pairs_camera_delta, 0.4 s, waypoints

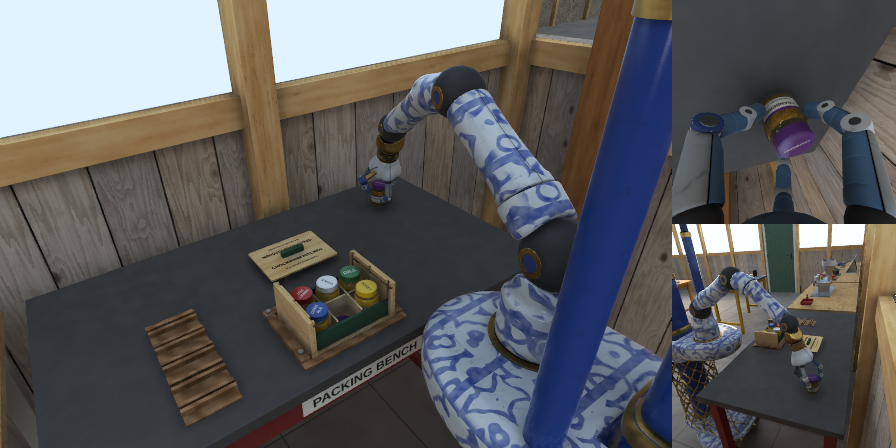R 131 -95 1340, -5 59 80, -23 -79 57, 51, tips 0 -32 146, 29 16 146, -31 17 146. Base. Camera 660, -5 -85 -52

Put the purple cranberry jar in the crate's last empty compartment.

position x=+0 y=+0 z=+0 rotation rx=-0.3 ry=+0.1 rz=-0.1 grip=+16 thumb thumb_x=+0 thumb_y=-9 thumb_z=+1 index index_x=+7 index_y=+4 index_z=+0 middle middle_x=-6 middle_y=+4 middle_z=+0 | base forward=+0 left=+0 turn_left=+0.0
